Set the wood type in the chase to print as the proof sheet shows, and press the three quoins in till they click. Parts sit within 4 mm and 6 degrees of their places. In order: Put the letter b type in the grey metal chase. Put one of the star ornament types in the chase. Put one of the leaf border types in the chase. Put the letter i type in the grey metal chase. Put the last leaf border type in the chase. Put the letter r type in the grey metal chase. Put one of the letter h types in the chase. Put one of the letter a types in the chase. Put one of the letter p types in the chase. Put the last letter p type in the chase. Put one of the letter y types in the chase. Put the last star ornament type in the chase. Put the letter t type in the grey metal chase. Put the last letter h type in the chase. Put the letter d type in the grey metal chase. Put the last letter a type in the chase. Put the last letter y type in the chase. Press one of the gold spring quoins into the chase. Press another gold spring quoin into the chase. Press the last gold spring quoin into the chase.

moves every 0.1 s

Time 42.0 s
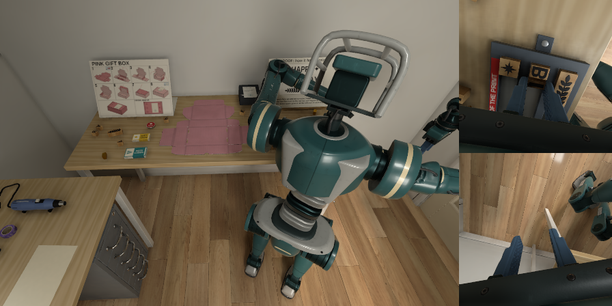C547 R693671412500600500415500447042e704635340 L616698456500600500504500400025e551625489

hold
hold
hold
L500500500500500500510
L500500500500500500507
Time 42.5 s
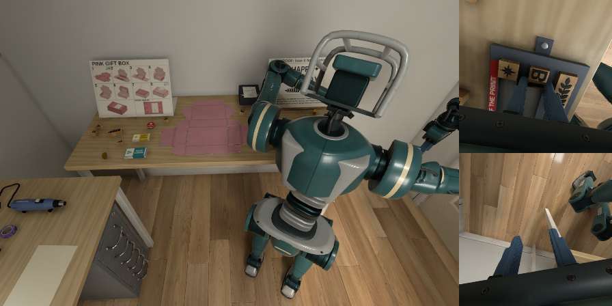C547 R693671412500600500415500447042e704635340 L617699457500600500504500400029e551625489

hold
hold
L500497500
L501491500
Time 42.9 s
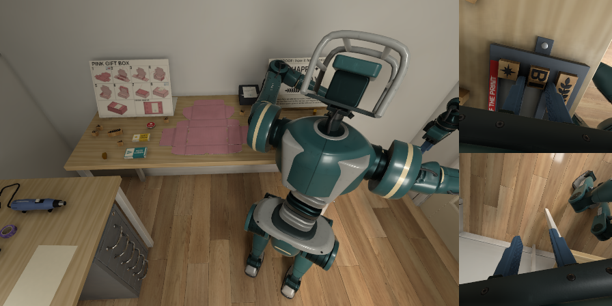C547 R693671412500600500415500447042e704635340 L617699456500600500504500400032e551625489

L497482502
L489474506
L474477512500500500510
L457488519
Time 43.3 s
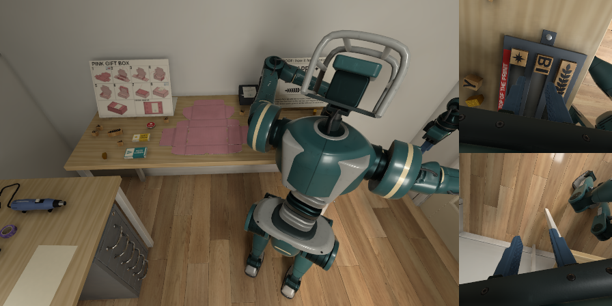C547 R693671412500600500415500447042e704635340 L612690459500600500504500400035e544621490

L445497524500499500500
L441499526
L441499526500499501500
L441499526e433506487
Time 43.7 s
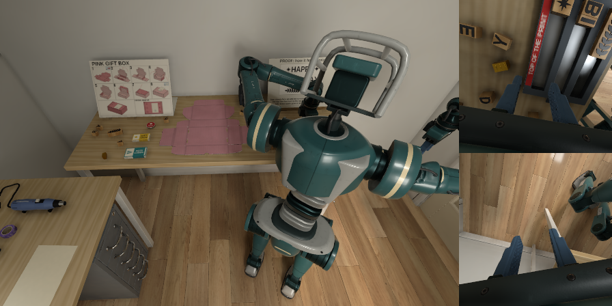C547 R693671412500600500415500447042e704635340 L588688470501600500505500400042e516623490

L441500526500499501500e434509481
L441499526e436512475
L441500526500499501500e439515470
L441499526
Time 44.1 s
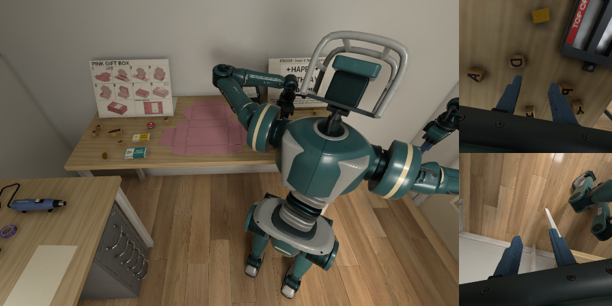C547 R693671412500600500415500447042e704635340 L564688482501600500506500400042e488628481

L441499526
L442499526500499501500
L448500524
L459500519
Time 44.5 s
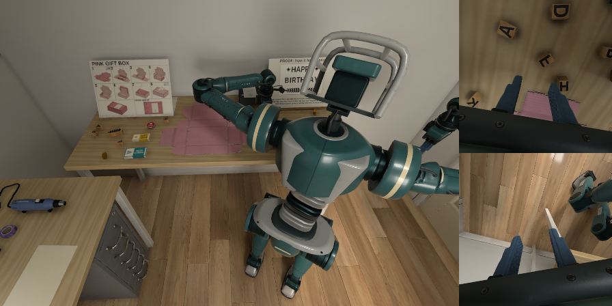C547 R693671412500600500415500447042e704635340 L541688493501600500507500400042e470636467

L474500512
L489500505
hold
L500500501
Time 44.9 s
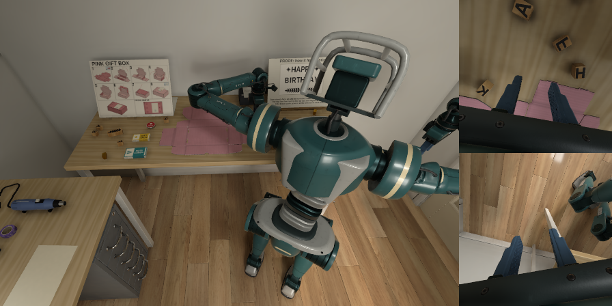C547 R693671412500600500415500447042e704635340 L534688496500600500507500400042e467638463

hold
B499502501
B496505503
B492510507
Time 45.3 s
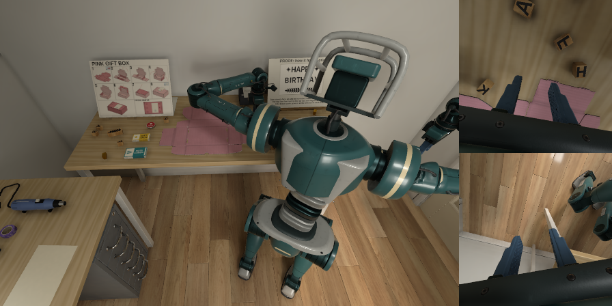C547 R692671412500600500416500446042e703635340 L533688496500600500507500400042e466638462

B487515511
B483521515
B479525518
B476529520
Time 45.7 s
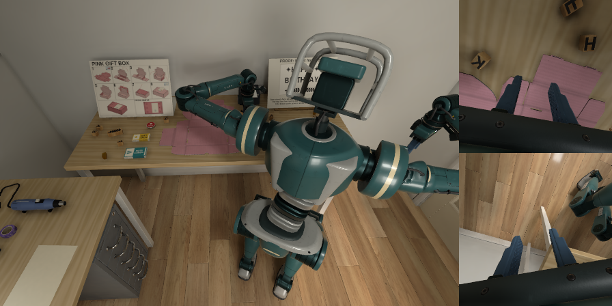C547 R680671415500600500418500443042e694635343 L518688492500600500512500401042e452638456

B473532522
B471535524
B470536525
B470537526
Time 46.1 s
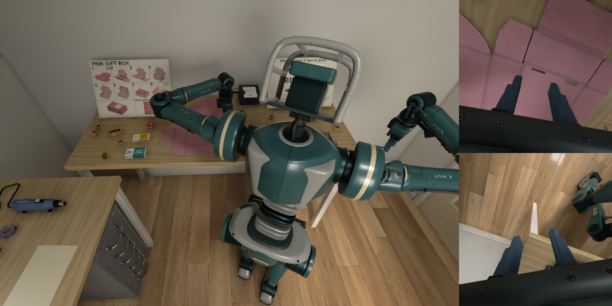C547 R659671418500600500422500438042e678635347 L492688484500600500518500402042e429638443

B469536526
B469536526
B471534524
B473533523
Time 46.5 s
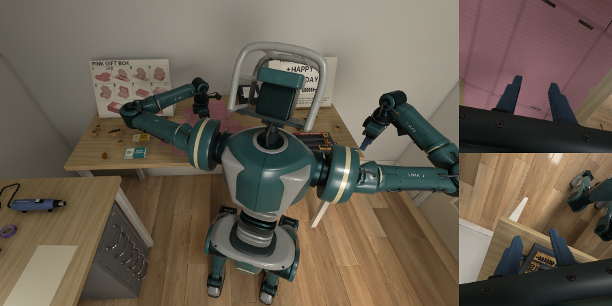C547 R636671419500600500427500432042e661635351 L465688473500600500526500403042e405638427

B476529521
B479526518
B482521515
B486517512
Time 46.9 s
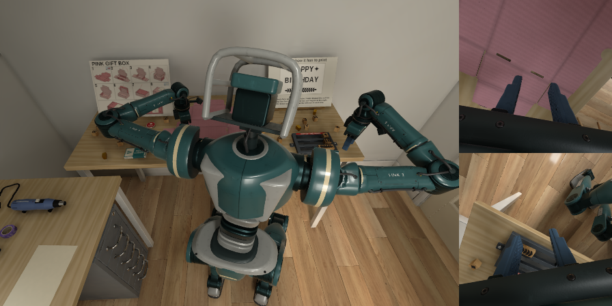C547 R620671420500600500431500428042e648635353 L445688464500600500531500405042e388638415

B491512508
B495506504
hold
hold
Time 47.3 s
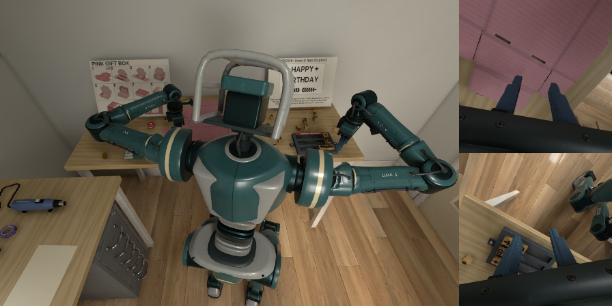C547 R615671419500600500432500427042e644635353 L440688461500600500532500405042e384638411

hold
hold
hold
hold
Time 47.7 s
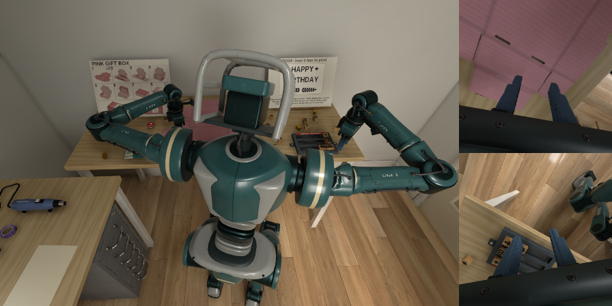C547 R615671419500600500432500427042e644635353 L440688461500600500532500405042e384638411

L490500507
L478500515
L465501524
L456501531500499500500
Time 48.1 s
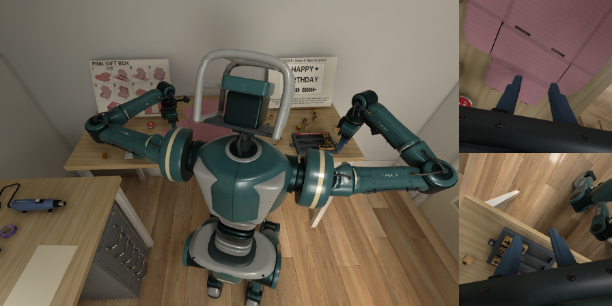C547 R615671419500600500432500427042e644635353 L430688468500600500533500405042e383639410

L450501534
L448501535
L447501533500499501500
L446501530
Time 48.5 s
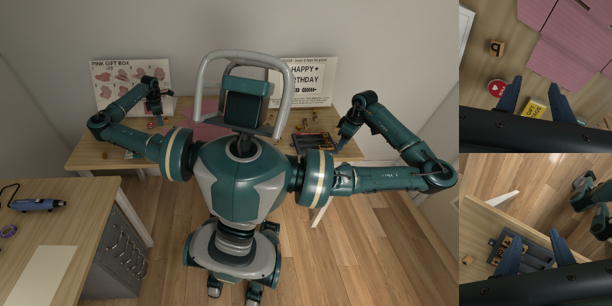C547 R615671419500600500432500427042e644635353 L408688483500600499534499406042e384639412

L443501521
L440501510
L439501497501499501500
L439501488
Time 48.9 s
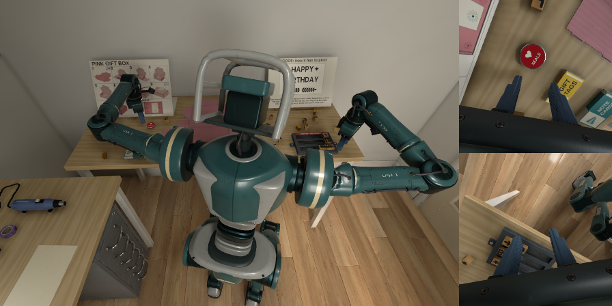C547 R615671419500600500432500427042e644635353 L384689487500600500535500406042e384639412

L440500483
L440501481500499500500
L442501481
L447503483
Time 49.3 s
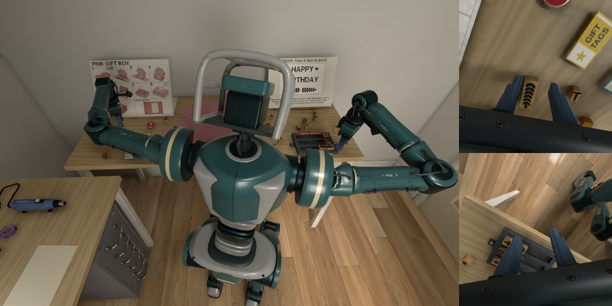C547 R615671419500600500432500427042e644635353 L358689480501600500536500407042e383640409

L462509488
L478515493500499501500
L491512497
L497505500500500501500
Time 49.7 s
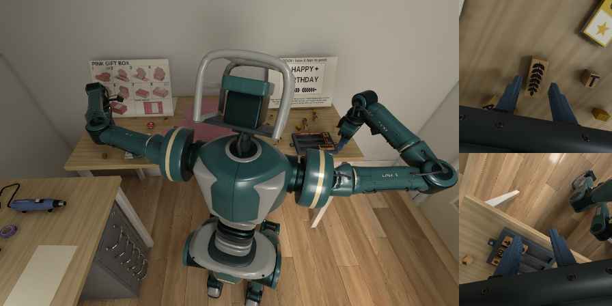C547 R615671419500600500432500427042e644635353 L350694477500600500537500407042e383641410

hold
hold
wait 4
L501500500
hold
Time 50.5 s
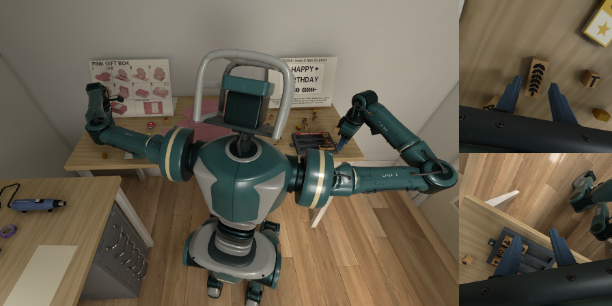C547 R615671419500600500432500427042e644635353 L350694477500600500536500407042e383641410

hold
hold
L499506500500500500497
L498512499500500500493
L499515499
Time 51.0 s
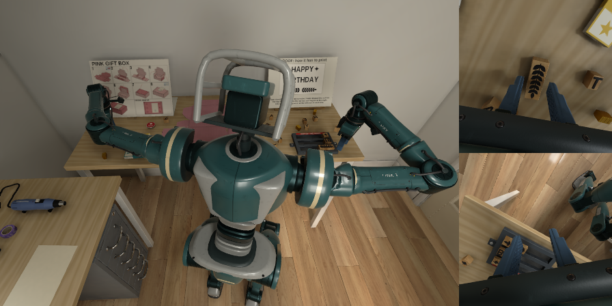C547 R615671419500600500432500427042e644635353 L350696477500600500536500407035e383641410

L499514499
L500508499
hold
L500500500
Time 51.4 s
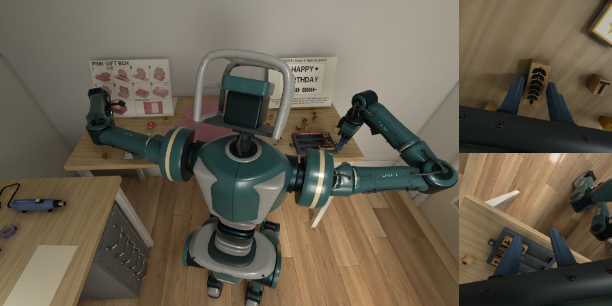C547 R615671419500600500432500427042e644635353 L350700477500600500537500407035e383642409

hold
L500500500500500500484
L500500500
L500501500
hold
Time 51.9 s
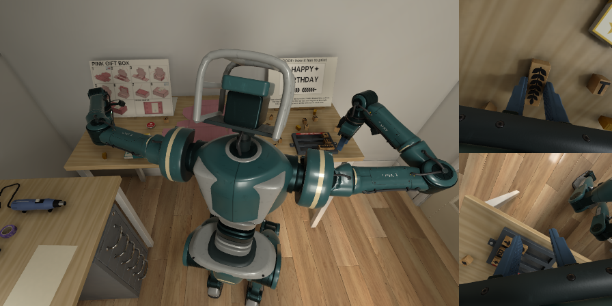C547 R615671419500600500432500427042e644635353 L350700477500600500537500407025e383642409

hold
L500501500500500500493
L500501500500500500504
hold
L500499500
L500488500
L502474501
L510466502
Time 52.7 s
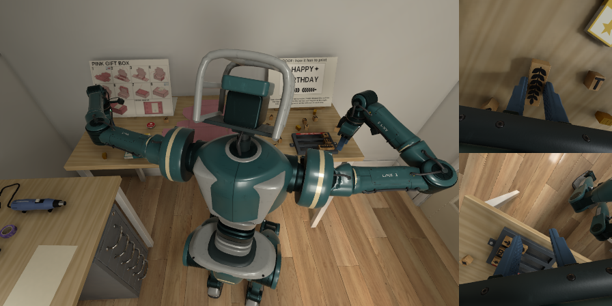C547 R615671419500600500432500427042e644635353 L350695477500600500537500407025e383641409

L521467504
L539479507
L554492510
L562499511500501499500
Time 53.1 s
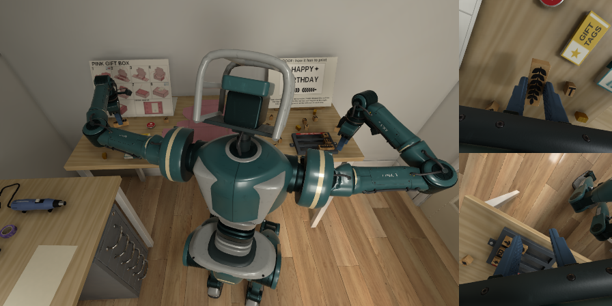C547 R615671419500600500432500427042e644635353 L365685479499600500536501407025e382641406

L564500511500501499500
L565500510500501499500
L565500509
L565500506500501499500
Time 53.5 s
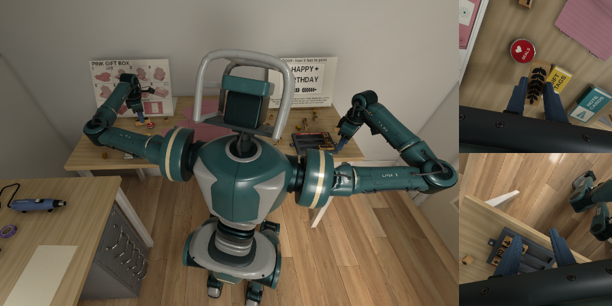C547 R615671419500600500432500427042e644635353 L392685482499600501535501406025e382641408

L565500502
L565500496
L564499491500501499500e506494512
L563500488e508491515
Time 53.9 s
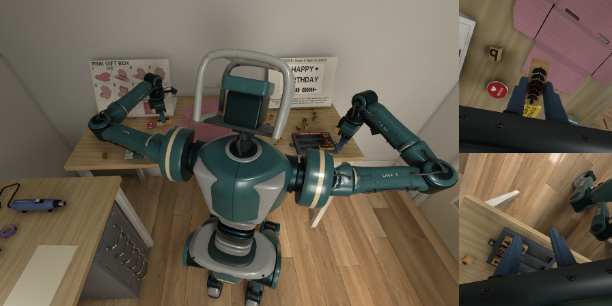C547 R615671419500600500432500427042e644635353 L419685480499600501534501406025e385639414

L563499487
L562499487
L560499487500501499500
L549500490
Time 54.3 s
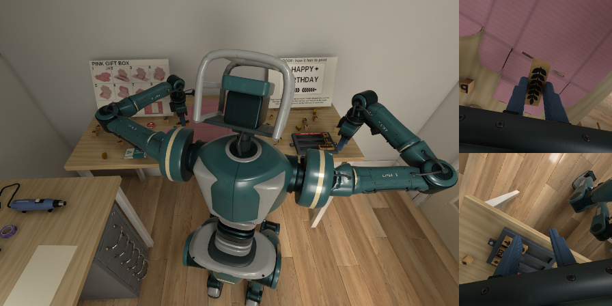C547 R615671419500600500432500427042e644635353 L441684475499600501534501406025e390636423

L536500493
L519500496
hold
hold
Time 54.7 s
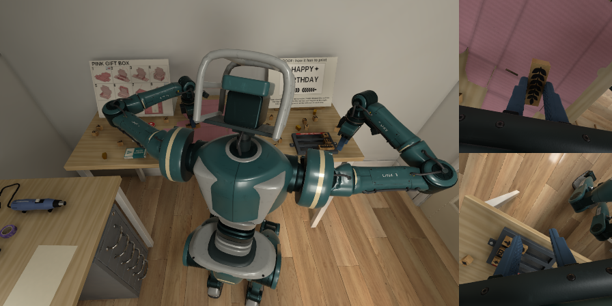C547 R615671419500600500432500427042e644635353 L454684471500600501533501406025e393635427

hold
hold
B500499499
B500496490
B500491473
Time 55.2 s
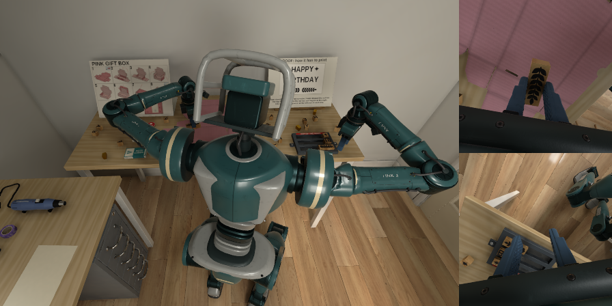C547 R616671418500600500431500427042e645635351 L455685472500600500532500405025e394635428

B500484454
L502499500 B500480442
B499478438
B499480442
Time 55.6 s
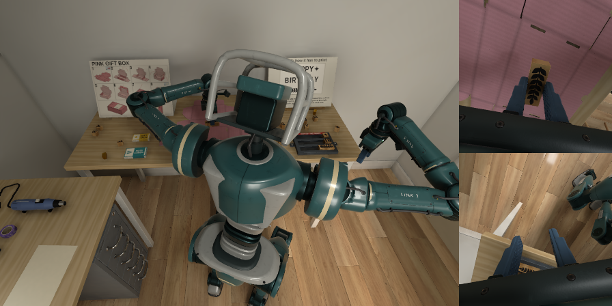C547 R632671399500600500421500439042e650635328 L481684477500600500517500401025e414635443

B499484453
B500490470
hold
hold
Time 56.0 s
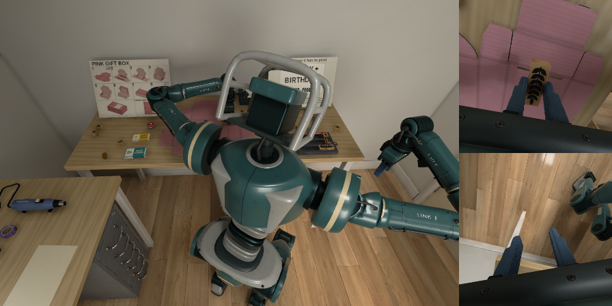C547 R640671385500600500415500447042e651635313 L498684477500600501507501400025e428635451

hold
hold
hold
L513500496
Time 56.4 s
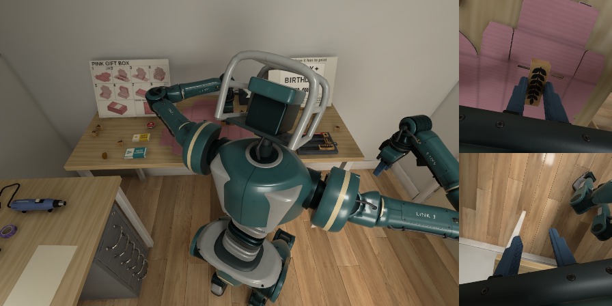C547 R640671386500600500415500447042e651635314 L497684478500600500508500400025e427635450

L528500492
L544500488
L555501484500501500500
L562501482e550489526
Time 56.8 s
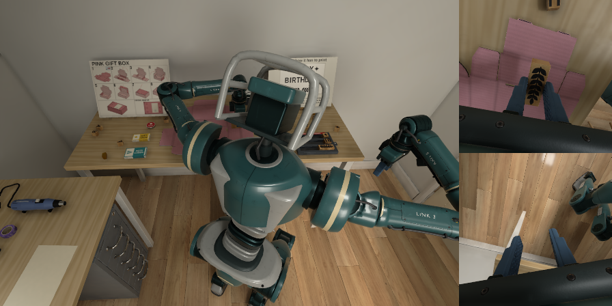C547 R640671386500600500415500447042e651635314 L514685472500600500507501400025e440633459

L563501482500501499500
L563500482
L563501481
L563501482500501500500
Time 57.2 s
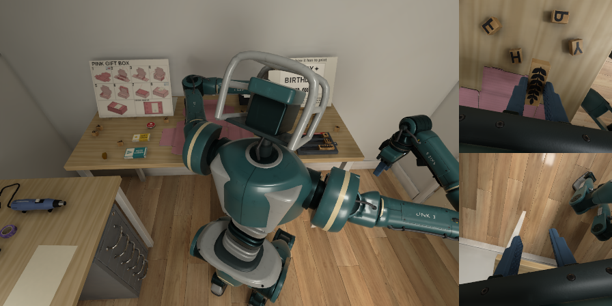C547 R640671386500600500415500447042e651635314 L540685464500600500507500400025e465630466

L563501482
L563501482500501499500
L563500482e561498493
L563500482500501499500e562497487
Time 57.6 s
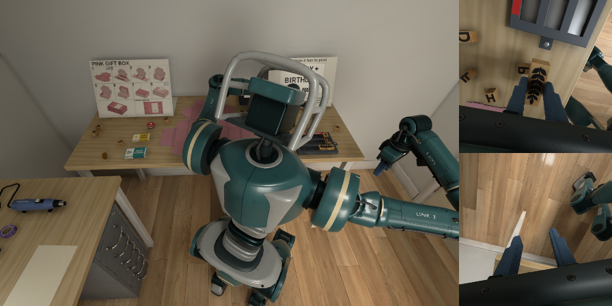C547 R640671386500600500415500447042e651635314 L567685455499600500505500400025e492629465

L562501483
L560503484
L555505485501501499500
L538512490
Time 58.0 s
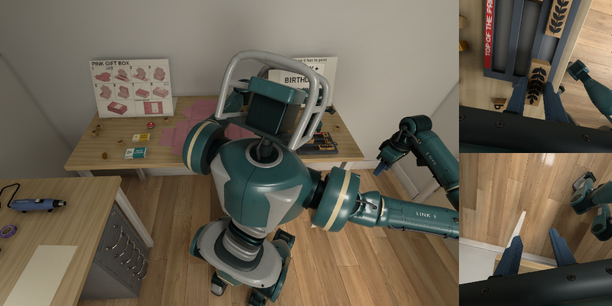C547 R640671386500600500415500447042e651635314 L591686447499600499504499400025e517631455

L521518495
L507514500
L502506501500500500500
L500500501
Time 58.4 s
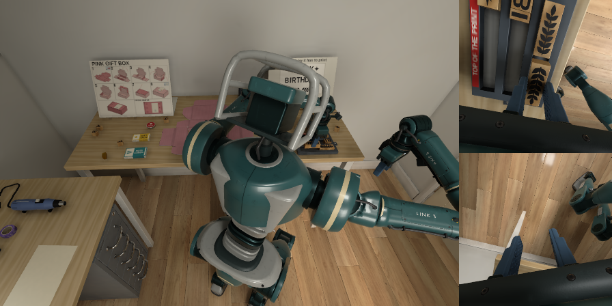C547 R640671386500600500415500447042e651635314 L597692445500600500504500400025e522634452

hold
hold
hold
L499500501
hold
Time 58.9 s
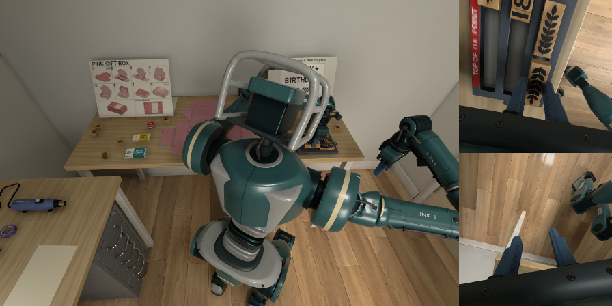C547 R640671386500600500415500447042e651635314 L597692445500600500504500400025e522634452

hold
hold
L500502499
L501505498
L501509498
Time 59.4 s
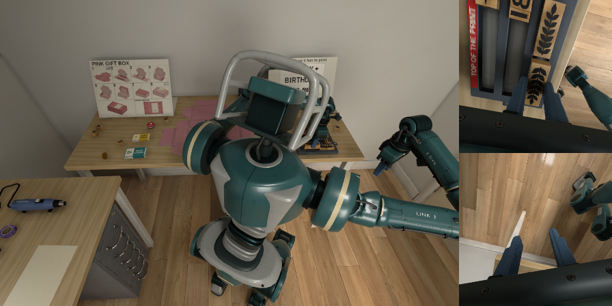C547 R640671386500600500415500447042e651635314 L597693445500600500504500400025e522634452

L500511499
L500512500
L501511501
L502508500
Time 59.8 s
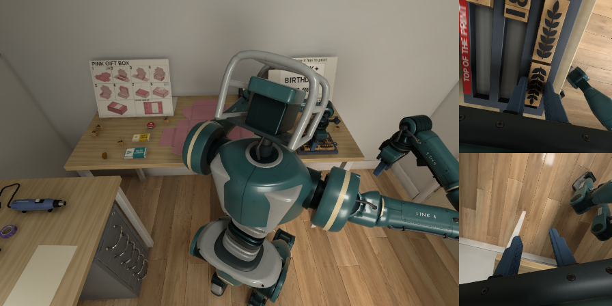C547 R640671386500600500415500447042e651635314 L597698445500600500504500400025e523637452

L502504500
L502501500
L501501500
hold
hold
